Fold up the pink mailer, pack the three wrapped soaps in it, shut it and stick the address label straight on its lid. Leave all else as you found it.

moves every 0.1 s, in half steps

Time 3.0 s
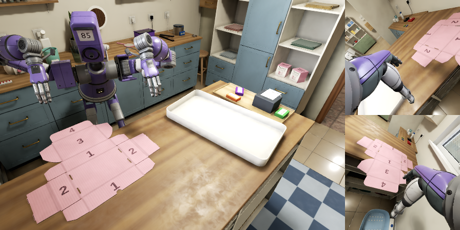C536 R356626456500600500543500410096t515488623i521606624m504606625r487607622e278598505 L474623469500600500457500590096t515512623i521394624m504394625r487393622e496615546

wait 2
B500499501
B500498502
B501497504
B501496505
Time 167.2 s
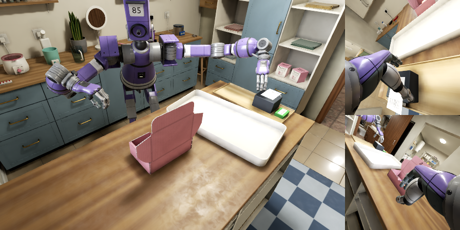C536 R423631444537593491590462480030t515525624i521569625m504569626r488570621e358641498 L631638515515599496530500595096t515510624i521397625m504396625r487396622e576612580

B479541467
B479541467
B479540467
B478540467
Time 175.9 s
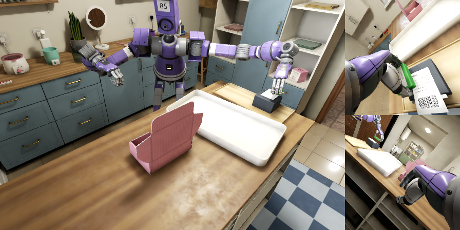C536 R428631494533593481580462454030t515525624i521569625m504569626r488570621e385641569 L649636500513599491557500582075t515499624i522409625m504408625r488409622e618612577

B521465529
B522463530
B522463530
Lt501484501i499509501r500503500 B523462531
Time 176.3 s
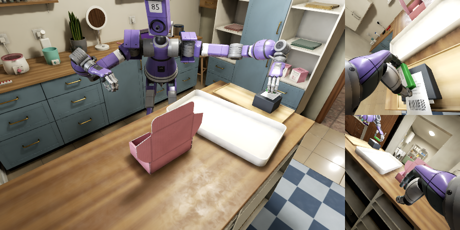C536 R425631479534593484584462462030t515525624i521569625m504569626r488570621e375641551 L643636505514599492549500587075t515499624i522409625m504408625r488409622e607612579

B523461531
B523461532
B524460532
B524461532
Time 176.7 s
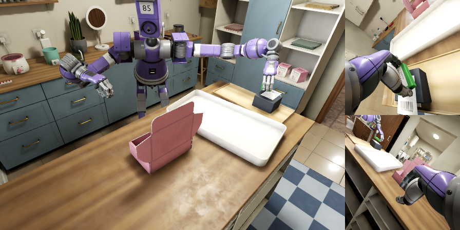C536 R422630463535593487588462470030t515525624i521569625m504569626r488570621e366641530 L637636510515599494541500591075t516499625i521409626m504409625r488409621e593612579

B524460533
B524461532
B524460532
B523461532
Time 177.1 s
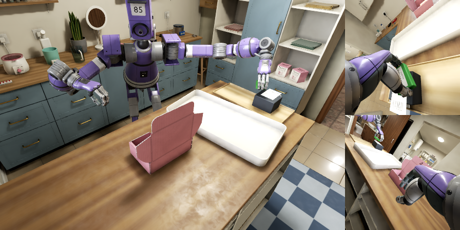C536 R421631446536593491590462479030t515525624i521569625m504569626r488570621e358641507 L630636515515599495531500595075t516499625i521409626m504409625r488409621e580612579

B524460533
B523461531
B523461531
Lt499484500m500504500 B523463531
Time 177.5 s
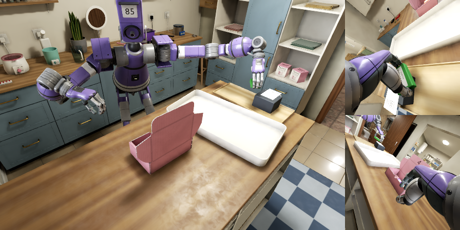C536 R421631430537593495592462488030t515525624i521569625m504569626r488570621e353641484 L623636518516599497522500598075t516499625i521409626m504409625r488409621e567612577

B522463531
B522463530
B521465528
B521466528
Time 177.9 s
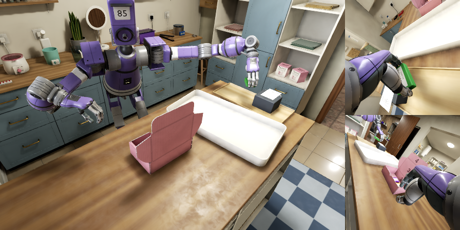C536 R423631415538593498593462496030t515525624i521569625m504569626r488570621e351641463 L616636521516599498513500599075t515499625i521409626m504408625r488409621e555612575

B520466528
B519467527
B518469525
B518470524
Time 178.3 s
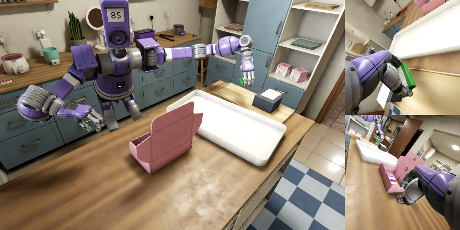C536 R426631402538593501593462503030t515525624i521569625m504569626r488570621e350641443 L610636523516599499505500600075t515499625i521409626m504408625r488409621e544612572

B517472522
B516474521
B514476520
B513477519
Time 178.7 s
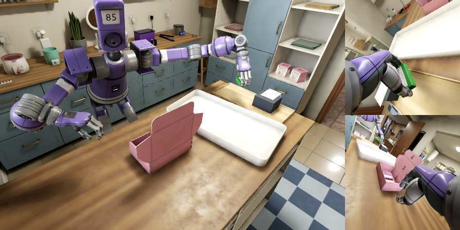C536 R429631391538593503592462509030t515525624i521569625m504569626r488570621e351641428 L605636524516599500499500600075t515499625i521409626m504408625r488409621e536612568

B512478518
B512480516
B510483514
B509484513
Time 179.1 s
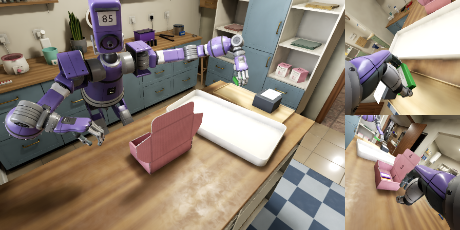C536 R432631384537593505592462513030t515525624i521569625m504569626r488570621e352641416 L602636524516599501494500600075t515499625i521409626m504408625r488409621e530612566

B508486511
B507489509
B505491507
B504493506
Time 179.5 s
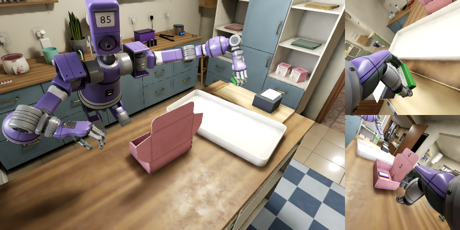C536 R434631380537593506591462516030t515525624i521569625m504569626r488570621e353641409 L599636525516599502492500600075t515499625i521409626m504408625r488409621e527612564

B503495504
B502497502
hold
hold
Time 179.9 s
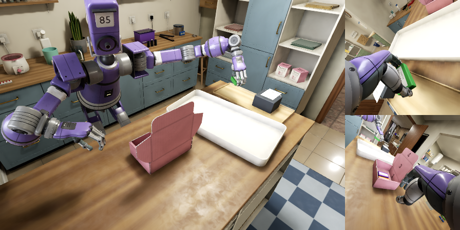C536 R434631379537593506591462516030t515525624i521569625m504569626r488570621e353641407 L599636525516599502491500600075t515499625i521409626m504408625r488409621e526612563

L471500472500494500500
L441500439500490500500
L421500425500488500500
L419500425498488500500
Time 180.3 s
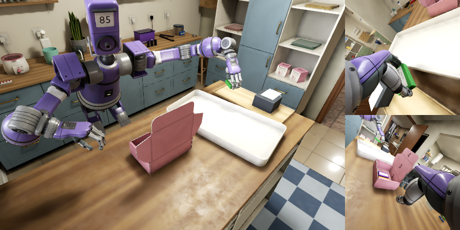C536 R434631379537593506591462516030t515525624i521569625m504569626r488570621e353641407 L586636512516599504484499599075t515499625i521409626m504409625r488409621e522613572

L421502425498486502500
L421502425498486502500
L423502425500488502500
L423500425500488500500t498484500i500509500
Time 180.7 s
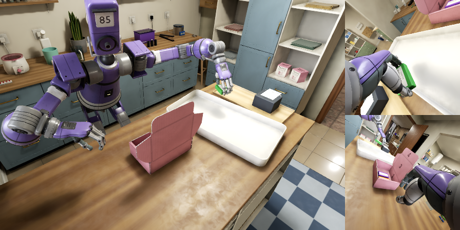C536 R434631379537593506591462516030t515525624i521569625m504569626r488570621e353641407 L570637497515599505474499597075t515499625i521409626m504409625r488409621e519613576

L422500423498488500500
L422500423498488502500
L423502425500486502500e524506460
L425502426500486500500
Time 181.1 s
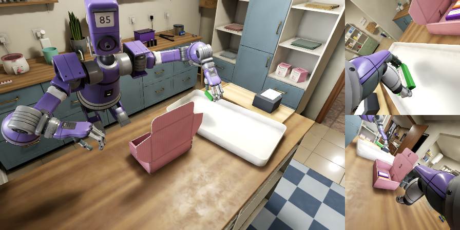C536 R434631379537593506591462516030t515525624i521569625m504569626r488570621e353641407 L553637480515599506464499593075t514499624i521409625m504409625r488409621e523614570

L424500423498488500500
L422502423500488502500t501484500
L425500426500486502500
L425500426500486500500
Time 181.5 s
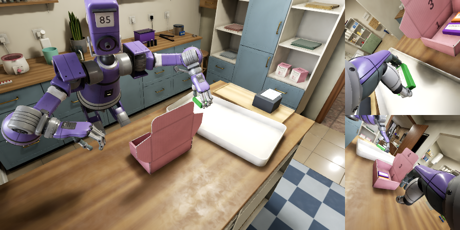C536 R434631379537593506591462516030t515525624i521569625m504569626r488570621e353641407 L536638464514599507455500589075t515499624i521409625m504409625r488409621e529617554

L425500426500488500500e516500401
L421502425500488500500
L421502425500486500500
L422502423500486500500
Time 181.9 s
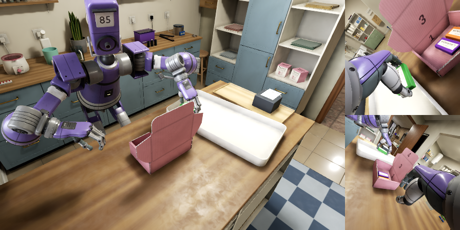C536 R434631379537593506591462516030t515525624i521569625m504569626r488570621e353641407 L519638448514599509447500585075t515499624i521409625m504409625r488409621e531617531

L422502423500488500500
L425500426498488500500e476482395
L425502426498488500500e470458404
L429508427500488500500e466442416
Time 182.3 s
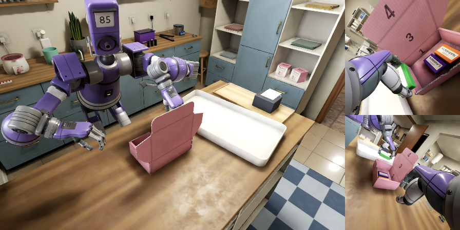C536 R434631379537593506591462516030t515525624i521569625m504569626r488570621e353641407 L503639432513599510439500579075t515499624i521409625m504409625r488409621e526613508

L455534432500490502500e468460434
L486558440e478500457
L503548466498498500500
L502520488
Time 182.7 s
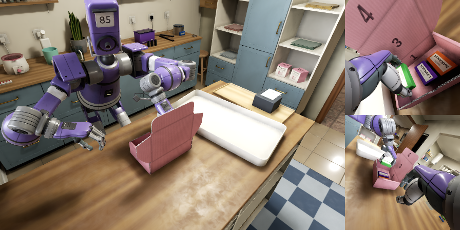C536 R434631379537593506591462516030t515525624i521569625m504569626r488570621e353641407 L499648421512599510435500576075t515499624i521409625m504409625r488409621e520610497

Lt501484500m500504499
hold
R502498500500502500500 L502504500
R513478505501512504500 L507532497
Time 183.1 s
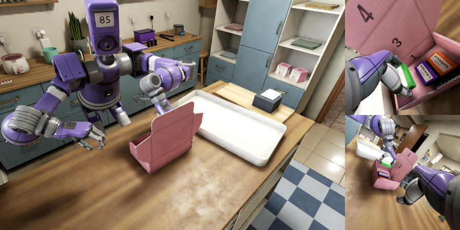C536 R434630379537593506592463514030t515525624i521569625m504569626r488570621e353641407 L499649421513599509436501577075t516499624i521409625m504409625r488409621e520610497

R527452509504524509500 L511562494
R534440511504532511500 L509570496
R536440511504534513500 L504564499
R534440513504532511500 L500546500
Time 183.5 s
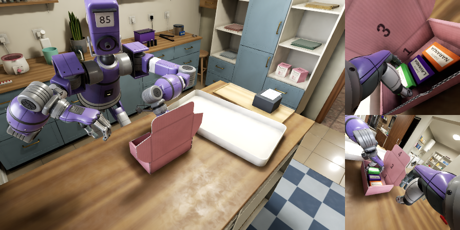C536 R441618381529596501595471492030t515525624i521569625m504569626r488570621e358633403 L501663420512599510436500577075t516499624i521409625m504409625r488409621e521618498

R534438513504532511500 L500530500e500508500
R536438511504534511500 L498518500
R536440511506532511500 L500510500500498500500t500487501i500507500m500503500
R536438511506532511500 Lt500495500i500503500m500501500r500501500
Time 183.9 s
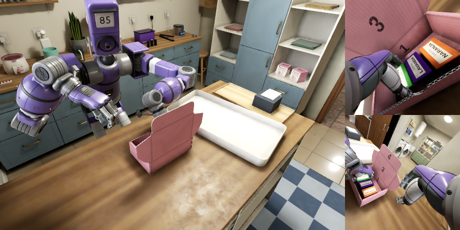C536 R449604383520598499593480468030t515525624i521569625m504569626r488570621e370621399 L500667420512599510435500576076t516500624i521409625m504409625r488409621e521620498

R533444511504532511500 Lt500501500i500499500m500499500r500499500
R521462508501522506500 Lt500501500
R507486504 Lt500501500i500498500m500498500r500498500
R500498500500500500500 Lt500502500i500498500m500497500r500497500
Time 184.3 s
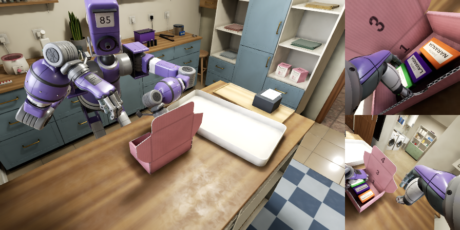C536 R452598385516599497588485456030t515525624i521569625m504569626r488570621e378613398 L500666420512599510435500576080t516502624i521407625m504407625r488407621e521620498

Lt500504500i500496500m500495500r500495500
Lt500503500i500496500
R502500500500500500500 L500498500t500501500m500498500
R517496506503508507500 L500476500t500499500
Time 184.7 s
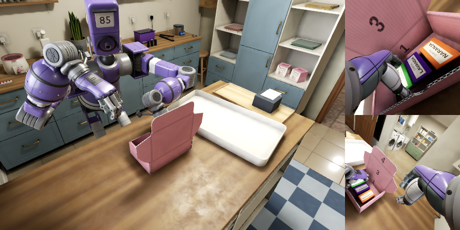C536 R453598385515599498588485455030t515525624i521569625m504569626r488570621e378612398 L500666420512599510435500576087t516505624i522403625m504403625r488403621e521620498

R540490514507518514500e540460506 L500448500
R553486521509524516500e551442508 L501426504494500507500
R553486521509526516500e550438514 L502416509489500514500t499496500i499502500m500503500r500502500
R553486521509526518500e553434521 L505416527486502520500t499491500i499508500m500508500r500508500
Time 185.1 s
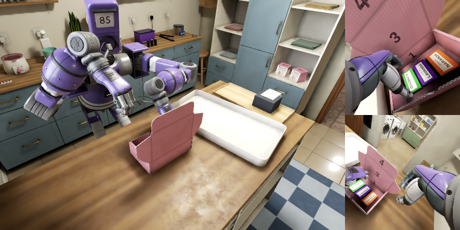C536 R463595389503600503580499440030t515525624i521569625m504569626r488570621e388602400 L500649421506600504435500576083t515502624i521404625m504404625r488404621e522614500

R555480521507526516500e547422528 L510416543482500519500t499486500i500513500m500513500r500512500
R564492517509526518500e558434536 L524446562484500519500t500488500i500512500m500512500r500512500
R573486513507524514500 L546454564484500519500t500494500i500502500m500501500r500506500
R583496503506518511500 L562470566485500522500t500499500i500501500m500501500r500501500
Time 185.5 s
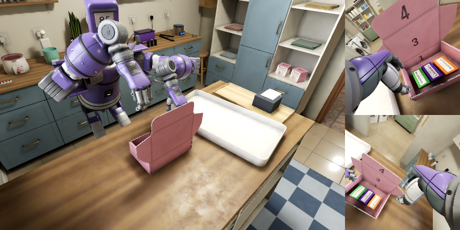C536 R477592392492599510567513427030t515525624i521569625m504569626r488570621e402587408 L507637434491599492435501576060t515490624i521415625m504414625r488416621e529612518

R586504489503512507500 L567478561486500520500t500499500i500502500r500501500
R579510481 L563482553487500516500t500493500i500506500m500504500
R571510480500500500500 L557484550487500514500t500499500i500502500
R559510481 L547488542489500512500t500496500i500502500m500501500
